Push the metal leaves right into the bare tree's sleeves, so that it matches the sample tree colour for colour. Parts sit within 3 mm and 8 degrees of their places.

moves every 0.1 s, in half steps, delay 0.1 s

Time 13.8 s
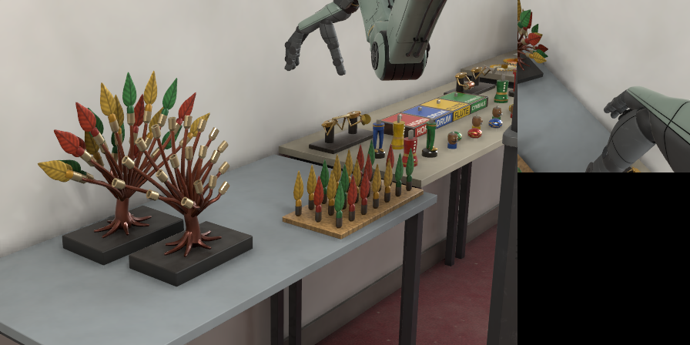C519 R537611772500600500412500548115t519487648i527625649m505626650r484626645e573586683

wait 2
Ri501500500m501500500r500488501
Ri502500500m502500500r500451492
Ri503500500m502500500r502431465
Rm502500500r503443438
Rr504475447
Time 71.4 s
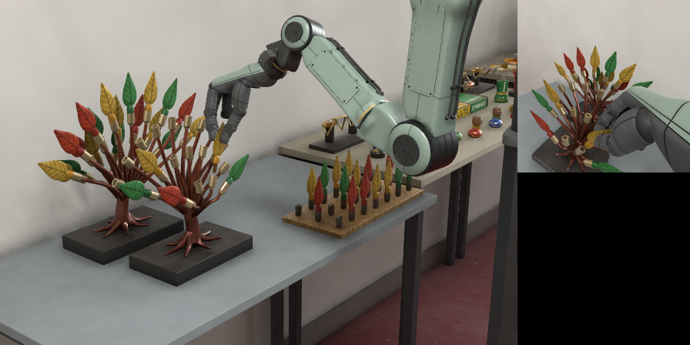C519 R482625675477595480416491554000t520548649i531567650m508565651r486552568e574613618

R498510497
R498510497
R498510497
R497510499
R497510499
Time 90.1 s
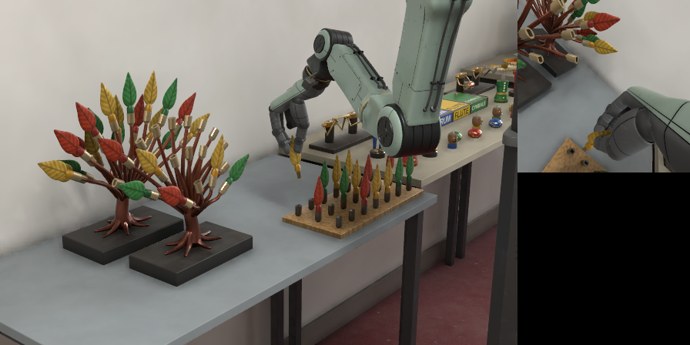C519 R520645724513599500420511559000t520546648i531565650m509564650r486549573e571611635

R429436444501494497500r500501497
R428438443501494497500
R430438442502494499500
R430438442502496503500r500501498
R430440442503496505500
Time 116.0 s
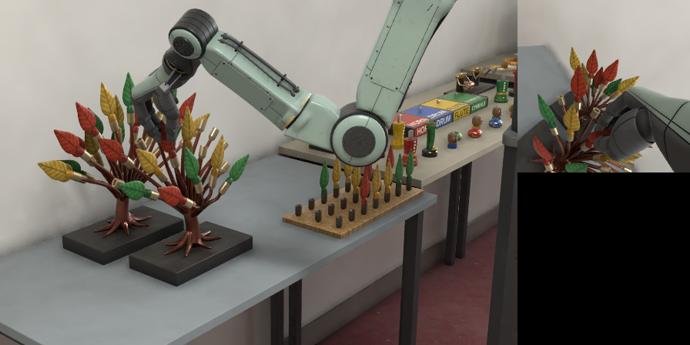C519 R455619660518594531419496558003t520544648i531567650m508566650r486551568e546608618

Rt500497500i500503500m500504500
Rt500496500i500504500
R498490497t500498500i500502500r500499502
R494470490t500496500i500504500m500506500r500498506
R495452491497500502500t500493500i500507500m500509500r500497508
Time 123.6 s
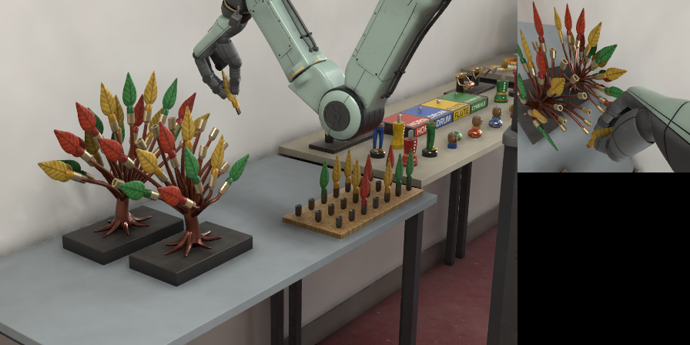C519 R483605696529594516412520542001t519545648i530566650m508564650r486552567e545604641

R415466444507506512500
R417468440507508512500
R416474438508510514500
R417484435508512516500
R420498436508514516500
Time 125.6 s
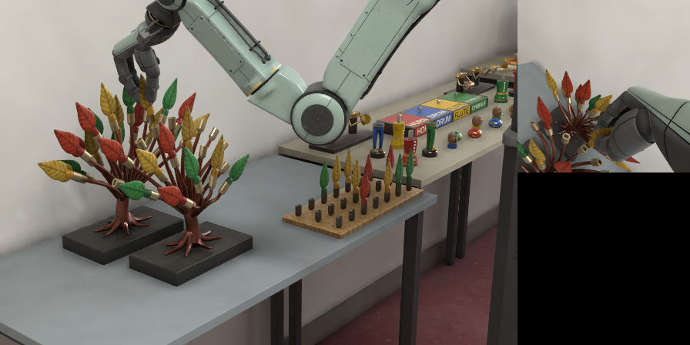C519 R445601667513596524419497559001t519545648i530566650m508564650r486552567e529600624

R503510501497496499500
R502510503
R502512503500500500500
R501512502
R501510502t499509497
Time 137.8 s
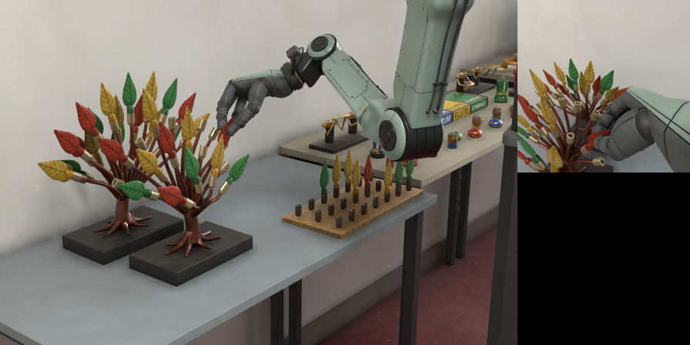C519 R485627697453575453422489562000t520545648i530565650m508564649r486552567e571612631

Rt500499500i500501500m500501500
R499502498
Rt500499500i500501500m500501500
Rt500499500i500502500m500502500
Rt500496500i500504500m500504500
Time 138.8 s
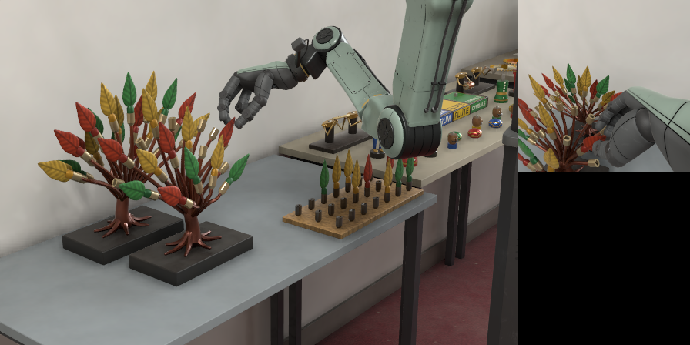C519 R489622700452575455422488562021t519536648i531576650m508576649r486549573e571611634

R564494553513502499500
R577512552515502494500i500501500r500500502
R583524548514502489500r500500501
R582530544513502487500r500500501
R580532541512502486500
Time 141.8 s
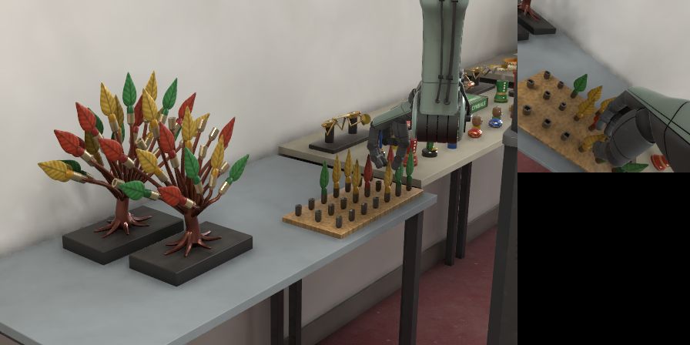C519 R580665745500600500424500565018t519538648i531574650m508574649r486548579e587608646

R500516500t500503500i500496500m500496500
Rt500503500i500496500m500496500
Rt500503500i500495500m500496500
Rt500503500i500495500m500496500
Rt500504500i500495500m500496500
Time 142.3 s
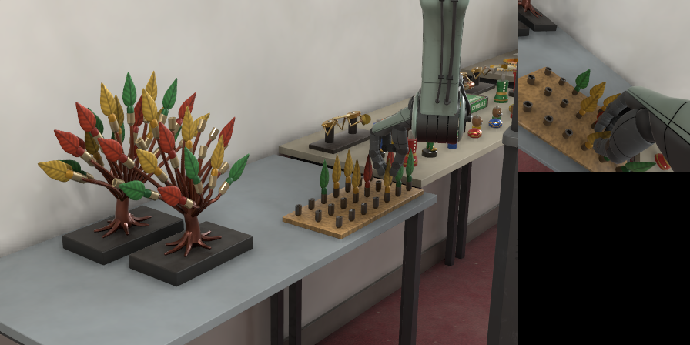C519 R580668745500600500424500565006t520542648i531567650m508568650r486548579e587608646

Ri500495500m500496500
Rt500499500i500498500m500498500
Rt500503499i499499499m500499499
Rt501508497i499498498m500498498r500500497
Rt501511497i499497498m500497498r500500496
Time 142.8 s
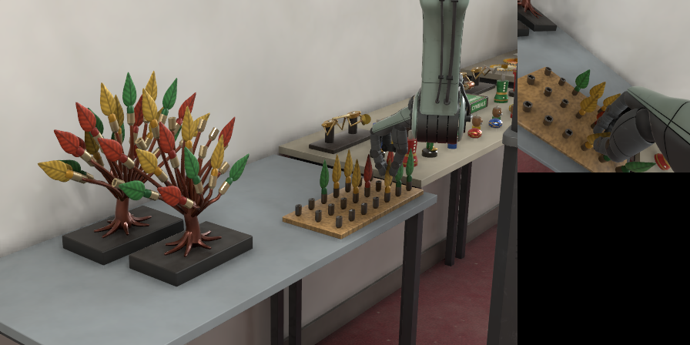C519 R580668745500600500424500565002t520543649i531564650m508565650r486548579e587608645

Ri499496498
R500498500t501508498r500500497
R500482500i499495499r500500497
R499460498498500501500r500500497
R493452492493502509500r500501497
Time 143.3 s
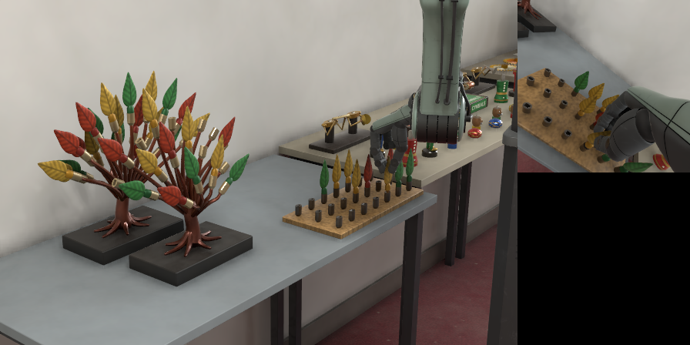C519 R580665745500600500424500565000t520545648i531564650m508565649r486549573e587608645

R486454488488506514500
R470460481482508520500r500501497
R454464474478506525500
R440468470476504526500r500501497
R429470468474502527500
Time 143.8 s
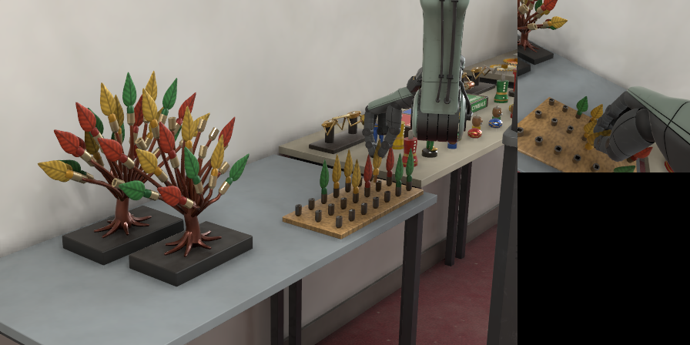C519 R573654740485598488427497569000t520545648i531564650m508565649r486550569e587608647

R420472468476498526500
R415474471479496527500
R411476472479496527500
R409476473480496526500
R408476476481496523500
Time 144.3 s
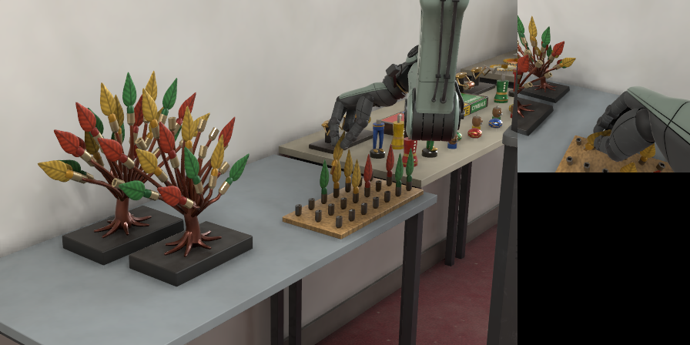C519 R547645730461585465427495568000t520545648i531564650m508565649r486551568e584607647

R408476476483496522500
R406476475483498522500
R407478474482498520500
R406480472482498520500
R406482472481498518500
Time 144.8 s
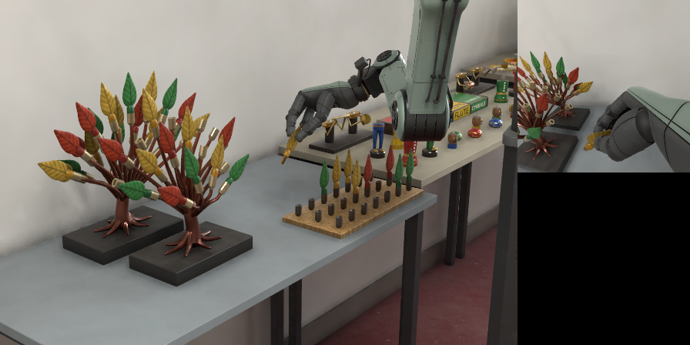C519 R523639722448570451426493567000t520545648i531564650m508565649r486551568e579608647

R412486469480498517500
R418490468480500514500
R434498472482502509500
R456502477484502505500
R478502487
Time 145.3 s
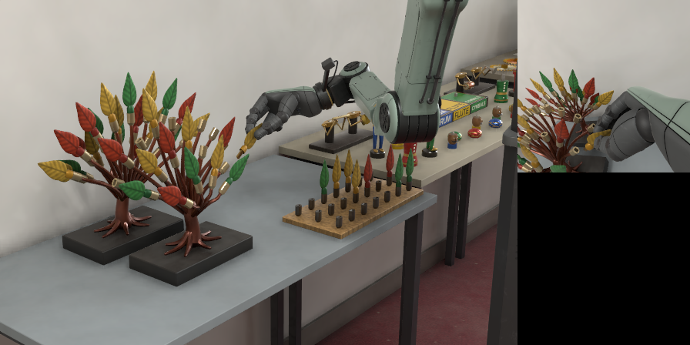C519 R499635713441551438426497567000t520545648i531564650m508565649r486551568e573608646

R492502495
hold
hold
hold
R500500500498500501500
R498504497
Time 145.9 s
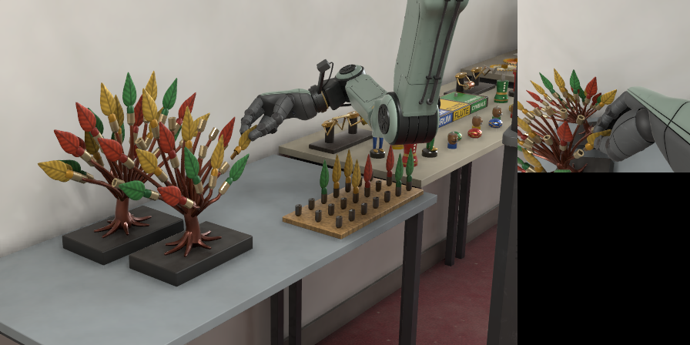C519 R497635712440550437426497568000t520545648i531564650m508565649r486551568e572608645

R496506493498500501500
R495508491497500502500
R495508491
R495506491
R496504493
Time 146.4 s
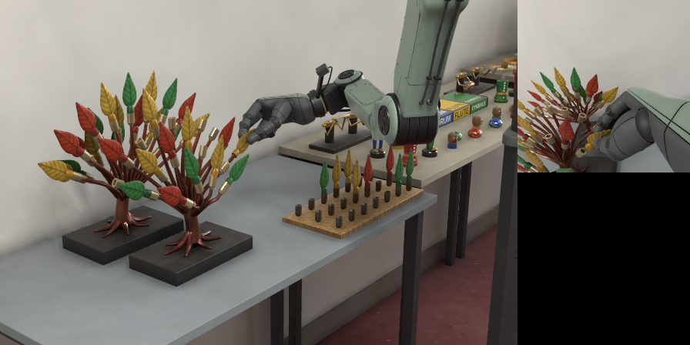C519 R496637710440547436426498568000t520545648i531564650m508565649r486551568e572608644

R493506492
R493506492
R493506492
R493504492
R493504492
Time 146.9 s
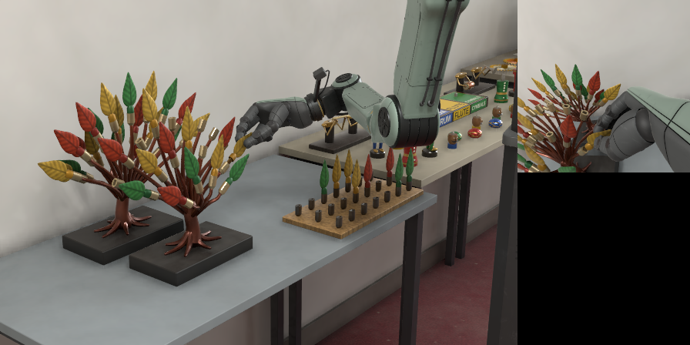C519 R494638708440547436426498568000t520545648i531564650m508565649r486551568e572609643

R493506492
R495506491
R496506493
R494504494
R493504492
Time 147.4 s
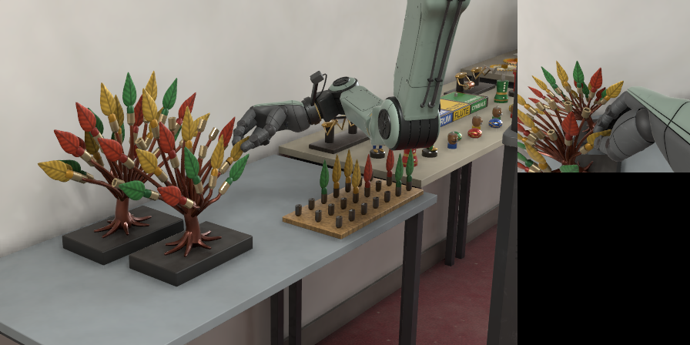C519 R493640706440547436426498568000t520545648i531564650m508565649r486551568e572609641

hold
hold
R500502496t500506498i499497498m500498499r500501500
R501502495t500502500i500499500m500499500r500501500
Rt500499500i500501500m500501500r500499500
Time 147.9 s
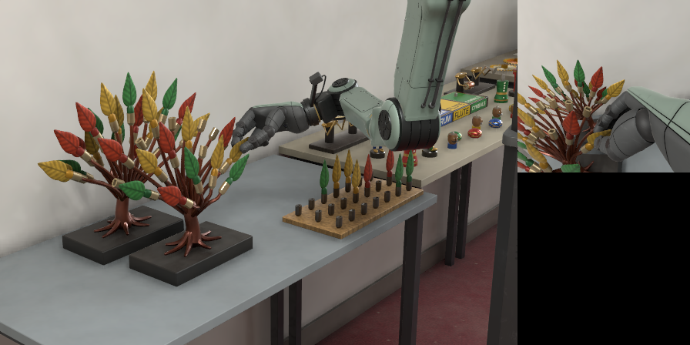C519 R492640705440547436426498568000t520545648i531564650m508565649r486551568e572610640

Rr500499500
Rt500499500i500501500m500501500
Rt500499500i500501500m500501500
Rt500497500i500504500m500504500
R507494508i500502500m500502500
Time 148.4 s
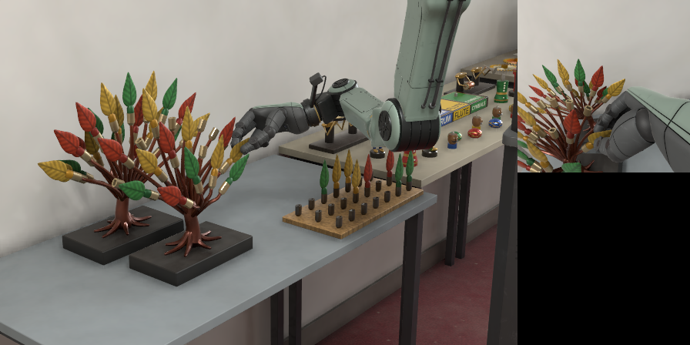C519 R492640704440547436426498568005t519543648i531566650m508567649r486550568e572610640

R520484521t500495500i500507500m500506500r500499504
R534476533503500501500t500492500i500510500m500508500r500499506
R547474544507500500500t500492500i500510500m500509500r500499507
R559480551515500498500t500495500r500499507
R573490556520498495500r500499505
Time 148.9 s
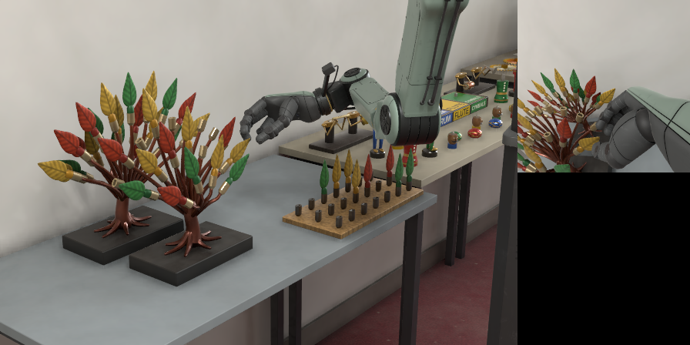C519 R501635713439550438427495568025t519533648i531578650m508578649r486549575e573608644

R583498557523498491500r500500504
R587506555523500488500
R587510553524502486500
R590514549523502484500
R589514547522502482500
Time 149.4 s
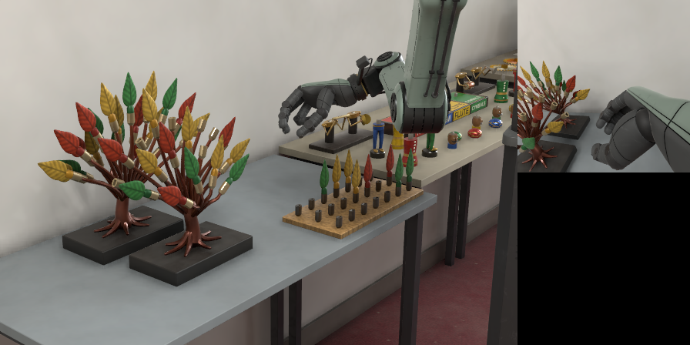C519 R525637729445568452426487566028t519532648i531579650m508579649r486549580e579605653

R588516545521502480500
R589516547520502479500
R589518544518502480500
R588518543520502479500
R590518542519502477500
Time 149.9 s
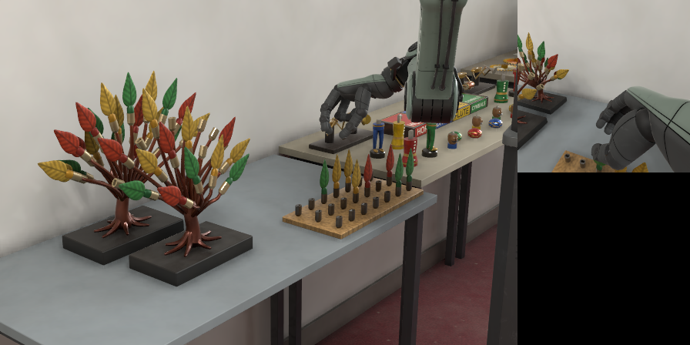C519 R550643743458584467425488565028t519532648i531579650m508579649r486549580e586602660

R590518542518502475500
R587518541520502474500
R589518540520502474500
R589522540520502474500
R586524539520500474500
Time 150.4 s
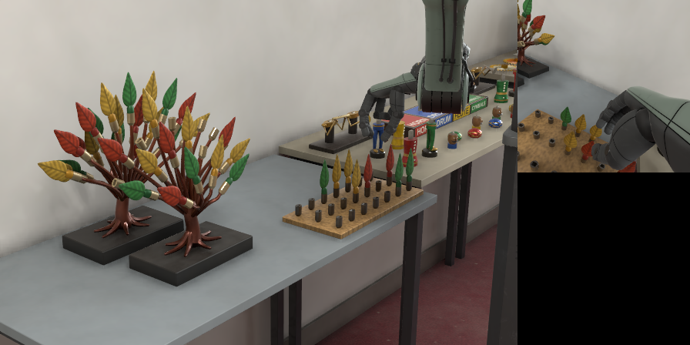C519 R577649755478596485424493565028t519532648i531579650m508579649r486549580e592598665

R582524535519500473500
R570524531515500475500
R551518523512500481500
R529512513509500488500
R510506506
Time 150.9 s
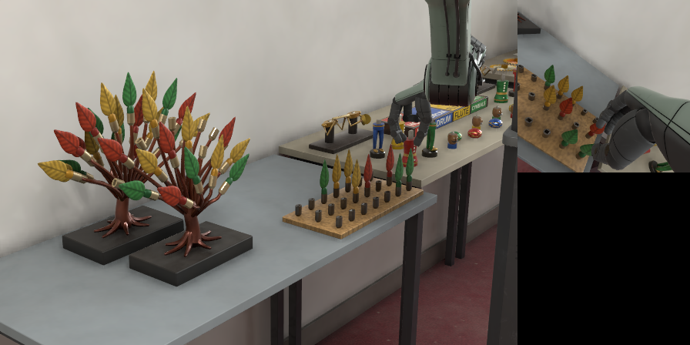C519 R596655764498600498423499564028t519532648i531579650m508579649r486549580e597596668

hold
hold
hold
hold
R498514501t500503501i500496500m500498501
R498532501502502499500t500505501i500494500m500496501
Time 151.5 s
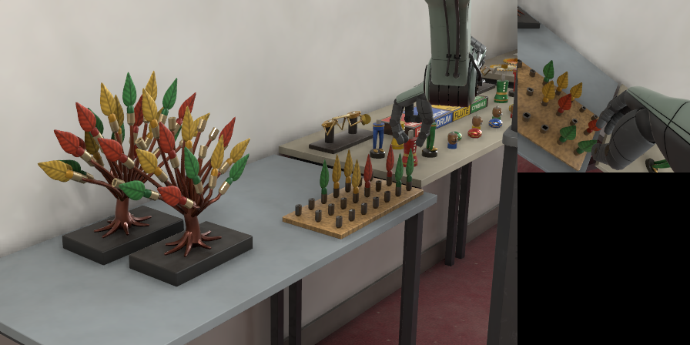C519 R597656765499600500424500564027t519533648i531579650m508579649r486549580e597596668

R500544500t500505500i500494500m500495500
R499548498t500507500i500494500m500494500
R500538500t500506500i500494500m500494500
R500528500t500506500i500494500m500494500
R500514500t500506500i500494500m500494500
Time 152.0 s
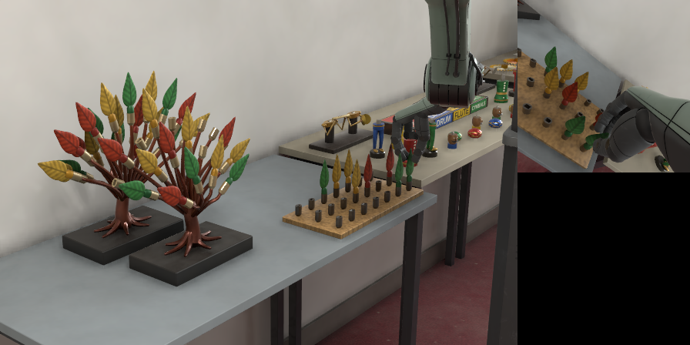C519 R597667765500600500424500565009t519542649i531569650m508571650r486549580e597595668

Rt500506500i500494500m500494500
Rt500506499i500495499m500494499
Rt500505498i499498499m499498499
R500496500t501509496i499497498m499498497r500500497
R500476500t501512496i498495498m499496497r500500496
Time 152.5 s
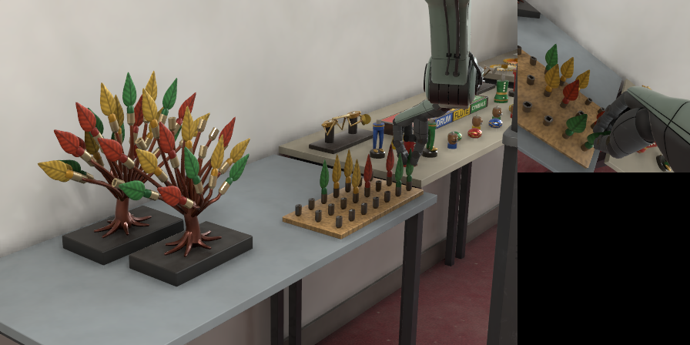C519 R597668765500600500424500565001t519545649i531565650m508566650r486549580e597595668

R497454499
R488432503501500502500t501510497r500500497
R473422502503502505500r500500497
R452420498502502511500r500500497
R434424491499502514500r500501497
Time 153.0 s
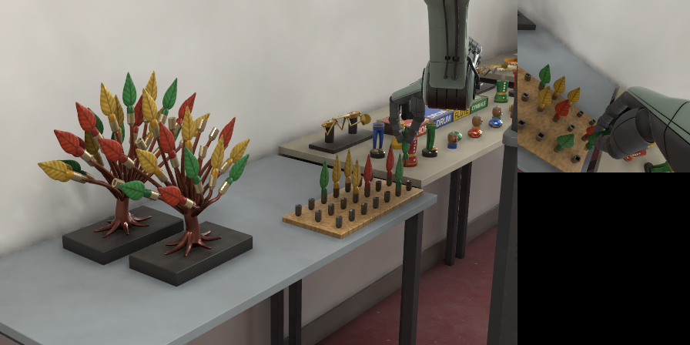C519 R593652765497600502425496566000t519546649i530565650m508566650r486549574e596597666

R421434484499502517500
R413444480499500517500r500501497
R409452477498498515500
R407458474497498514500r500501497
R405462470497496514500
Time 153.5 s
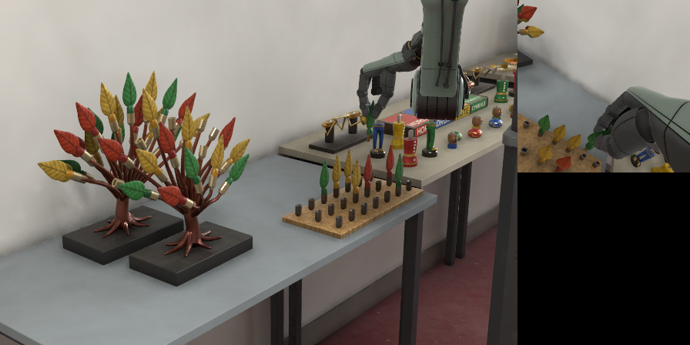C519 R569635760483599501426487566000t519546649i530565650m508566650r486550569e589601661

R405464466497496511500
R404466464499494510500
R406466463498494508500
R406466460500494507500
R409468457501492506500
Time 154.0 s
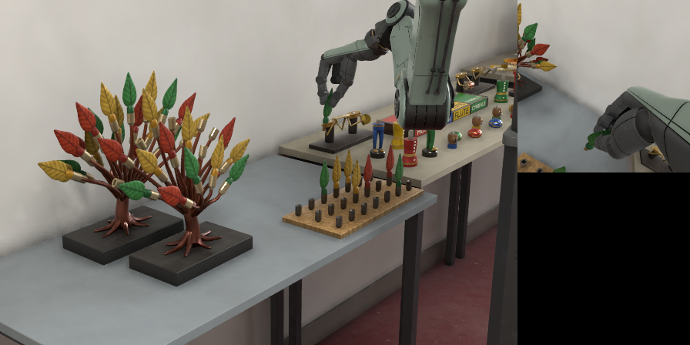C519 R542625750475597499425482563000t519546649i530565650m508566650r486551568e581604655

R410466454502492503500
R410466451502492503500
R413464447503494505500
R416464445505494504500
R418464444505494504500
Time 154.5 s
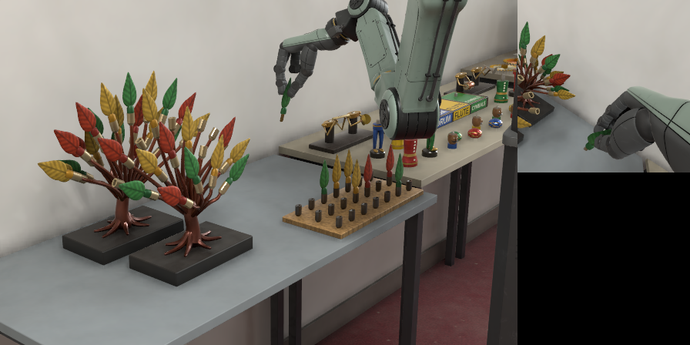C519 R517615736472596500421477558000t519546649i530565650m508566650r486551568e573607649

R419464439503494505500
R423464434501496506500
R427464432500496507500
R433468426494496506500
R438472420490498506500
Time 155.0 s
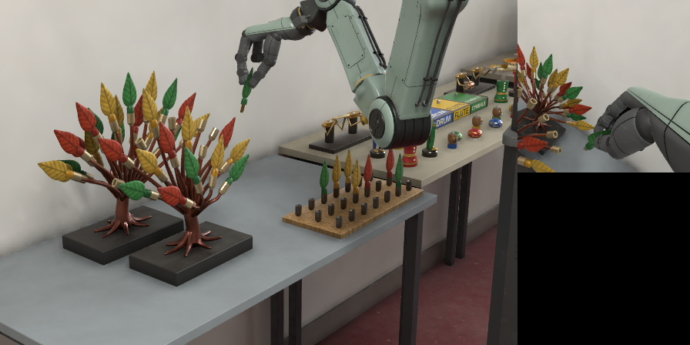C519 R495605718468595500420473554000t519546649i530565650m508566650r486551568e568609642

R444482415483502503500
R451496410477504497500
R455518417473506493500
R458534430473508490500
R469534451479508492500
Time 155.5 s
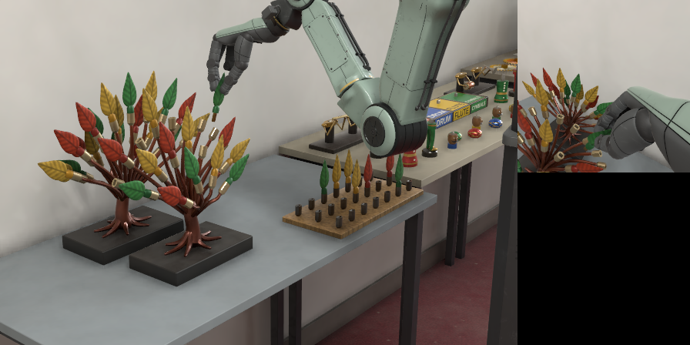C519 R481605694470594483422486561000t519546649i530565650m508566650r486551568e564610635

R482526474486508492500
R494514490
R498504497
Rt500509497i499493497r500501499
hold
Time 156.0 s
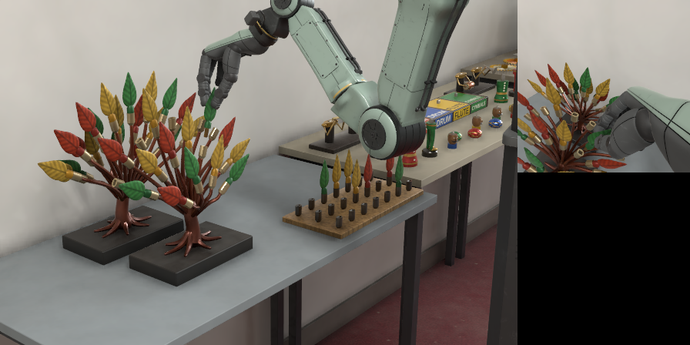C519 R477610688474594477424495565000t519546649i531565650m508566650r486551568e563610632

hold
R500502500498500501500
R501506497498498501500t501510497i499495498
R501510497
R500510496498498501500
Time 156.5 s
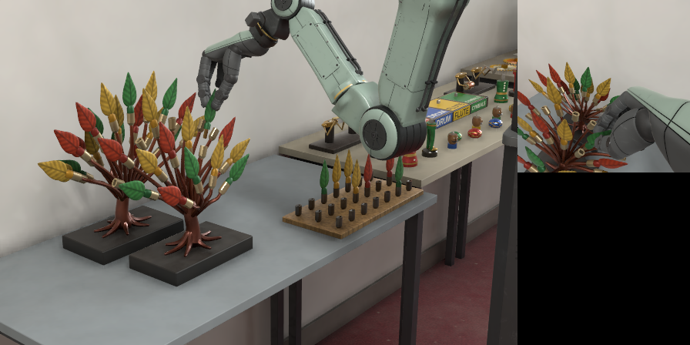C519 R477611688473593476424495565000t519546649i531564650m508566650r486552567e563610632

R499510494498498501500
R500510496
R498510497500498500500
R496510498
R498510497
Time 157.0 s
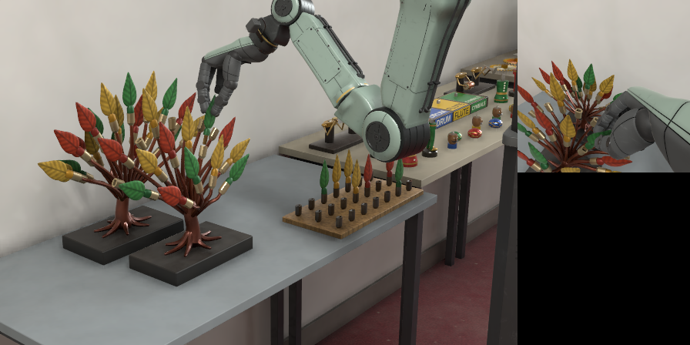C519 R477613687473593475423495563000t519546649i531564650m508566650r486552567e564611631

R498510497
R498510497
R498510497
R498510497
R498510497
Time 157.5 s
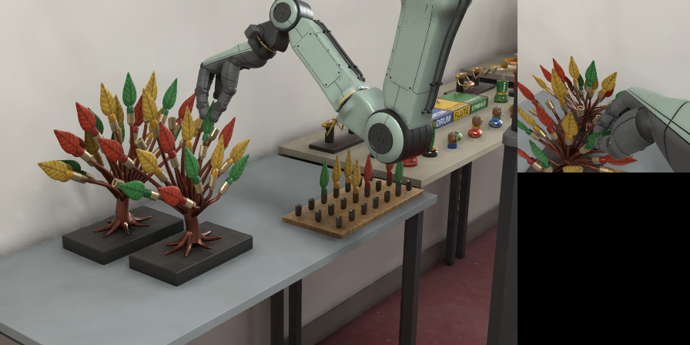C519 R476616686473593475423495563000t519546649i531564650m508566650r486552567e565611629

R498510497
R496510498
R497508499
Rt502510497
hold
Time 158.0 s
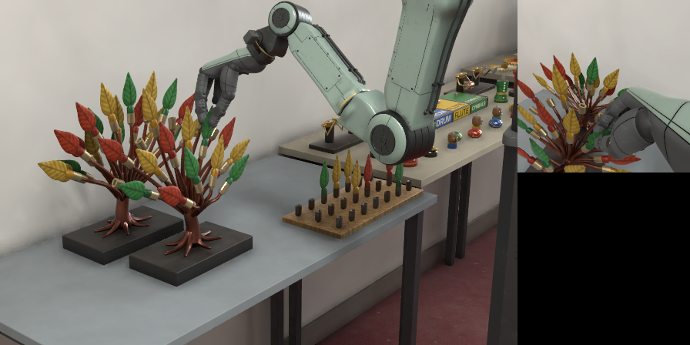C519 R476619685473593475423495563000t519546649i531564650m508566650r486552567e566612628

hold
R501502497t501507498i499496499m500497499
R502502496t500502500i500499500m500499500
Rt500499500i500501500m500501500
hold
Rt500499500m500501500
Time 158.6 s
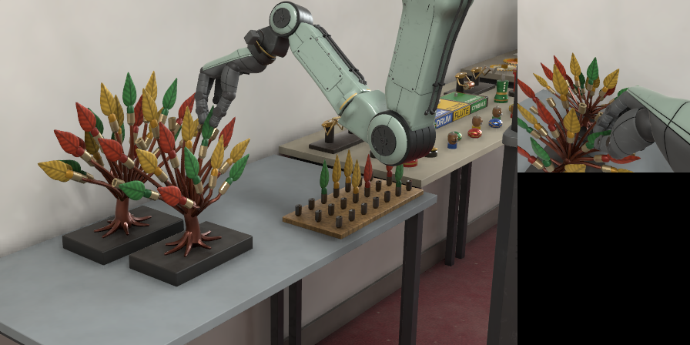C519 R476618685473593475423495564002t519545649i531565650m508567650r486552567e566612628

Rt500499500i500501500m500501500
Rt500497500i500503500m500504500
Rt500495500i500507500m500505500r500498504
Rt501497500i500505500m500503500r500498506
Rr500499507
